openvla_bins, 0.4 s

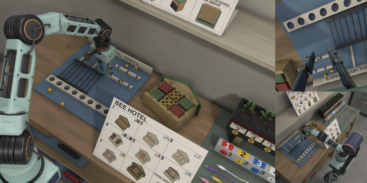R -156 -97 1407, -3 55 84, -79 -53 31, 41. Base. Camera 1201, 9 -62 -78

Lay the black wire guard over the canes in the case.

58 109 149 133 126 119 76 128 128 128
